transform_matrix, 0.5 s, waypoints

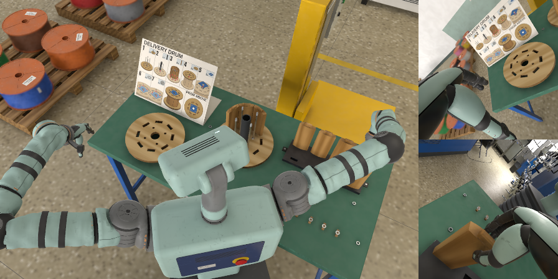R 209 -630 166, 0 0 -100, -76 65 0, 25, tips 12 21 104, 18 58 105, 3 58 105. L 398 379 346, 0 0 -100, -94 34 0, 81, tips 13 10 103, 18 -89 104, 3 -90 105. Base. Camera -323 62 1289, 57 -9 -82, -18 -98 -1
right matrix: -0.645 -0.764 -0.003 0.209 -0.764 0.645 -0.004 -0.630 0.005 0.000 -1.000 0.166; gripper: 0.025; thumb: 0.012 0.021 0.104; index: 0.018 0.058 0.105; middle: 0.003 0.058 0.105
left matrix: -0.338 -0.941 0.002 0.398 -0.941 0.338 -0.001 0.379 0.000 -0.002 -1.000 0.346; gripper: 0.081; thumb: 0.013 0.010 0.103; index: 0.018 -0.089 0.104; middle: 0.003 -0.090 0.105
base: 0.000 0.000 0.000

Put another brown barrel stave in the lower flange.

right matrix: -0.645 -0.764 -0.003 0.209 -0.764 0.645 -0.004 -0.631 0.005 0.000 -1.000 0.167; gripper: 0.001; thumb: 0.014 0.043 0.098; index: 0.017 0.042 0.101; middle: 0.004 0.050 0.103
left matrix: -0.326 -0.946 0.000 0.398 -0.945 0.326 -0.006 0.379 0.006 -0.002 -1.000 0.346
base: 0.000 0.000 0.001
